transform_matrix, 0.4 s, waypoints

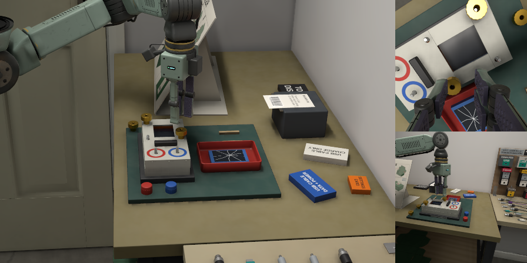R 547 -353 123, 0 0 -100, 80 60 0, 32. Camera -84 -1502 767, 45 76 -47, 87 -50 2
matrix: -0.605 0.796 0.000 0.547 0.796 0.605 -0.002 -0.353 -0.002 -0.002 -1.000 0.123; gripper: 0.032

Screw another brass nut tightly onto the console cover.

matrix: -1.000 0.005 -0.003 0.555 0.005 1.000 -0.002 -0.308 0.003 -0.002 -1.000 0.124
